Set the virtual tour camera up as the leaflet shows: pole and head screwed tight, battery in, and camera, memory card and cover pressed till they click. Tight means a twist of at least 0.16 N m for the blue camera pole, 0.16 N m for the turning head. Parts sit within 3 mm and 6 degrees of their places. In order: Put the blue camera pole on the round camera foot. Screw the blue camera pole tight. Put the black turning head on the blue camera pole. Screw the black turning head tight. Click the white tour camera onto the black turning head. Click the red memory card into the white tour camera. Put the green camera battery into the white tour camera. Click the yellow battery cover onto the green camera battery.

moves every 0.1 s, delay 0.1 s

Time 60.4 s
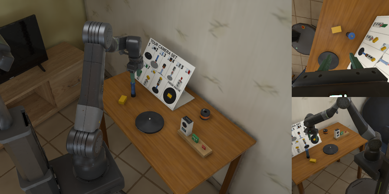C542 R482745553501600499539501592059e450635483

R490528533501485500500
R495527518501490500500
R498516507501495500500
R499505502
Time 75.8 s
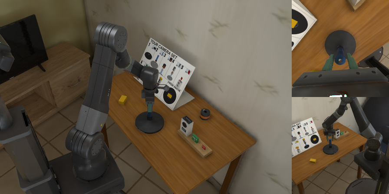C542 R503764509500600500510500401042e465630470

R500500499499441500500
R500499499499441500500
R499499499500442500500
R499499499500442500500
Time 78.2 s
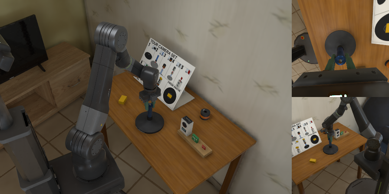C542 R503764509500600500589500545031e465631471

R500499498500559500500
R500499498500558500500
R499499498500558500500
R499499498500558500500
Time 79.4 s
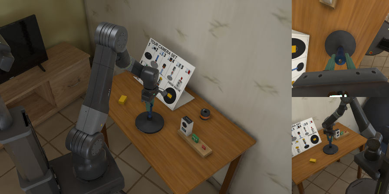C542 R503764509500600500441500419031e465631471

R499500499500558500500
R499500499500558500500
R500500499500554500500
R500499499500534500500
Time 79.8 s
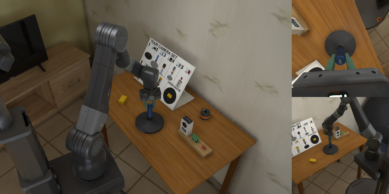C542 R503764509500600500400500495031e465631471

hold
R500499499500502500500
hold
hold
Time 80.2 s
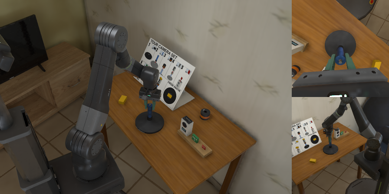C542 R503764509500600500403500525031e465631471

R499499499500500500511
hold
hold
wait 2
R500500499
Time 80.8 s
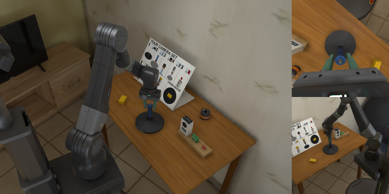C542 R503764509500600500403500525042e465631471

R500500499500496500500
R500499499500475500500
R500499499500453500500
R500499499501444500500
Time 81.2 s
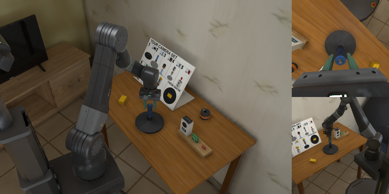C542 R503765509500600500400500509042e465631471

R499499499501442500500
R499499499500441500500
R500499499500442500500
R500500499500442500500
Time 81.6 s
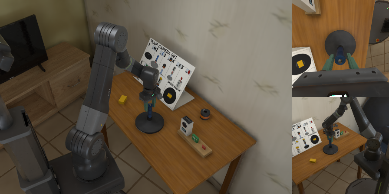C542 R503764509500600500429500429042e465631471

R500500499500442500500
R499499499500442500500
R500499499500441500500
R500499499500441500500
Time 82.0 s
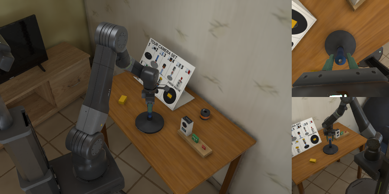C542 R503765509500600500510500400042e465631471

R500499499500442500500
R499499499500442500500
R499499499500442500500
R500500499500442500500
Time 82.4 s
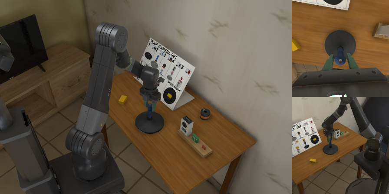C542 R503764509500600500584500445042e465631471

R500500499500442500500
R500499499500442500500
R499499499500442500500
R499499499500441500500
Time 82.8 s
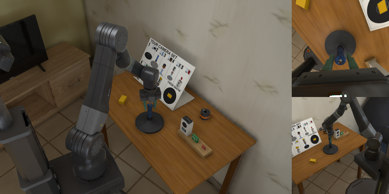C542 R503765509500600500595500530042e465631471

R500499499500441500500
R500499499501442500500
R500500498501446500460
R499499498500466499460
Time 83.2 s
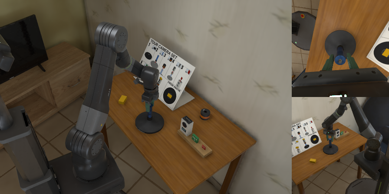C542 R503764509500600500536500593042e465631471

R499499499500489499460
R500499500500499500500
hold
R500499499500500500469
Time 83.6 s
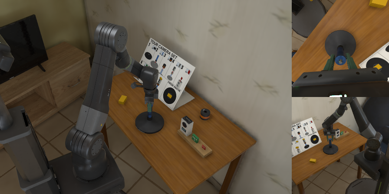C542 R503764509500600500507500600031e465631471

R500499499500504500500
R500499499500525500500
R500500499500547500500
R500500499500556500500
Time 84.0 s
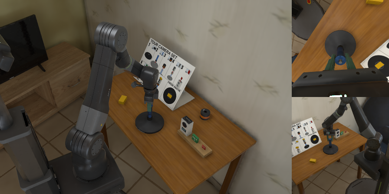C542 R503764509500600500523500597031e465631471

R500500499500558500500
R500500498501558500500
R500500498501558500500
R500500498500559500500
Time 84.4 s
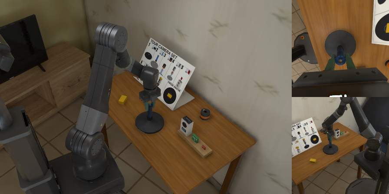C542 R503765509500600500589500545031e465631471

R500500498500559500500
R500500498500558500500
R499500498500558500500
R499500498500558500500
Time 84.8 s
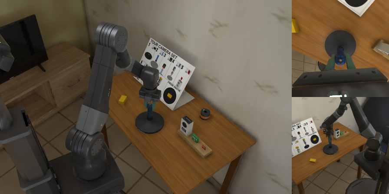C542 R503765509500600500591500459031e465631471

R499500498500558500500
R499500498500559500500
R499500499500559500500
R499500499500558500500
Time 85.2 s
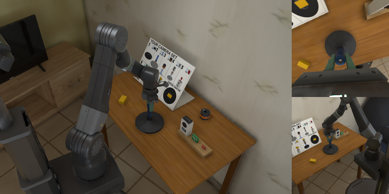C542 R503765509500600500526500403031e465631471

R499500499500558500500
R499500499500559500500
R499500499500559500500
R499500499500558500500
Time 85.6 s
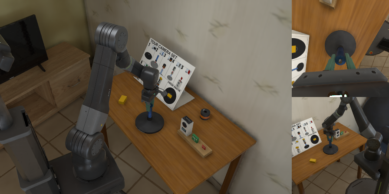C542 R503765509500600500441500419031e465631471

R499500499500558500500
R499500499500558500500
R499500499500554500500
R500500499500534500500
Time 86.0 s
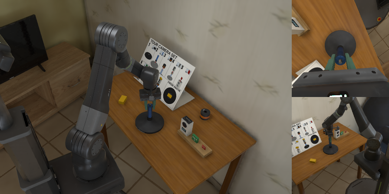C542 R503765509500600500400500495031e465631471

R500499499500512500500
hold
hold
R500499499500500500511
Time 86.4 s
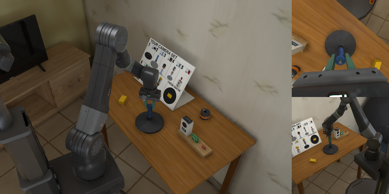C542 R503765509500600500403500525031e465631471

hold
hold
hold
R499500499500496500500
R499500499500475500500
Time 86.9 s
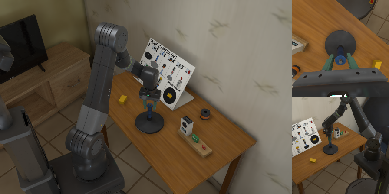C542 R503765509500600500403500525042e465631471

R500499499500453500500
R500499499500444500500
R500499499500442500500
R499499499500441500500
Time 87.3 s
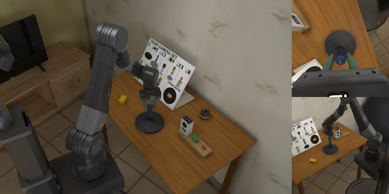C542 R503765509500600500406500467042e465631471

R499499499500442500500
R500500499500442500500
R500500499500442500500
R500499499500442500500
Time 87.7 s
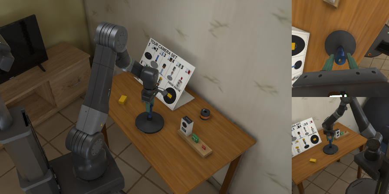C542 R503765509500600500466500406042e465631471

R499499499500441500500
R499499499500441500500
R500499499500442500500
R500499499500442500500
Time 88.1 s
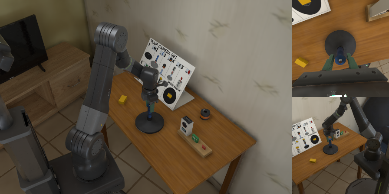C542 R503765509500600500552500415042e465631471

R500499499500442500500
R500499499500442500500
R500500499500442500500
R499500499500442500500
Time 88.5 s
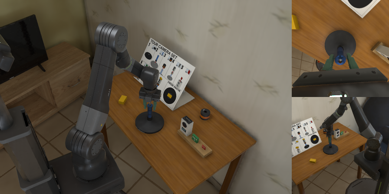C542 R503765509500600500599500487042e465631471

R499499499500442500500
R500499499500441499500
R500499499500441499500
R499499499500442500500
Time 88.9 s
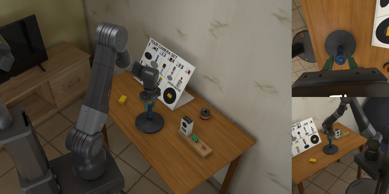C542 R503765509500600500573500569042e465631471

R499499499500446500460
R500500499500467500460
R500500499500489500460
R500499499500498500500
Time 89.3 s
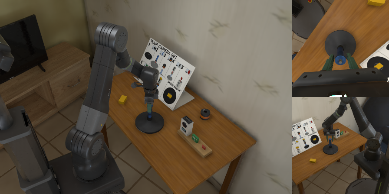C542 R503765509500600500509500600042e465631471

hold
R499499499500500500469
R499499499500504500500
R500499499500525500500
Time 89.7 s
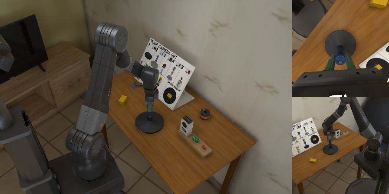C542 R503765509500600500507500600031e465631471

R500499499500547500500
R500499499500557500500
R500499499500558500500
R499499499500558500500
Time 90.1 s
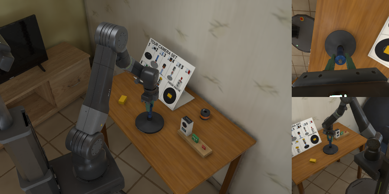C542 R503765509500600500561500579031e465631471

R499499499500558499500
R500499499500558500500
R500499499500559500500
R500499499500559499500
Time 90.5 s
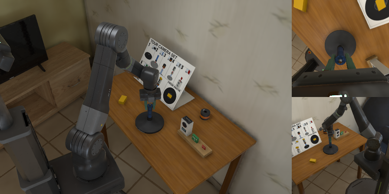C542 R503765509500600500600500503031e465631471

R500499499500558499500
R500499499500558499500
R500499499500558499500
R500499499500558499500
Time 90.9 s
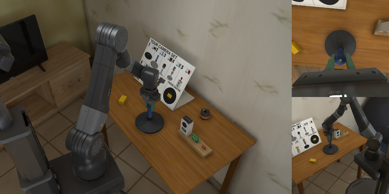C542 R503765509500600500565500424031e465631471

R500499499500558500500
R500499499500559500500
R500499499500559500500
R500499499500558500500
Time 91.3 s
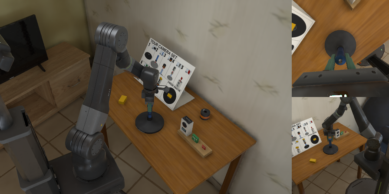C542 R503765509500600500481500402031e465631471

R500499499500558500500
R500499499500558500500
R500499499500559500500
R500499499500559500500
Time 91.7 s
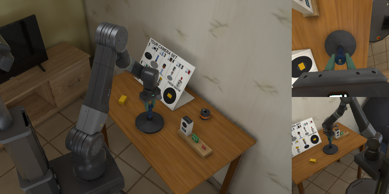C542 R503765509500600500412500452031e465631471

R499499499500554500500
R499499499500533500500
R500499499500512500500
hold
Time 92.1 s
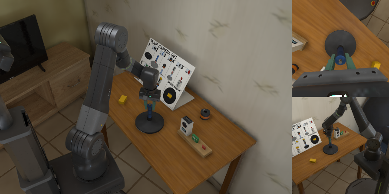C542 R503765509500600500403500523031e465631471

hold
R500499499500500500511
hold
hold
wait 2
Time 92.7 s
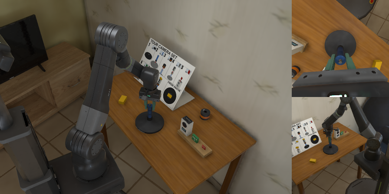C542 R503765509500600500403500525034e465631471

hold
R499499498500495500500
R499499499500475500500
R499499499500453500500
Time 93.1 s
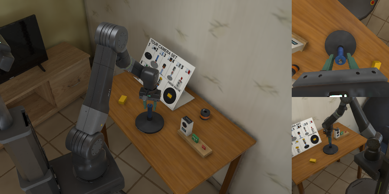C542 R503765509500600500402500517042e465631471

R500500499500443500500
R500500499500441500500
R500499499500441500500
R499499499500441500500
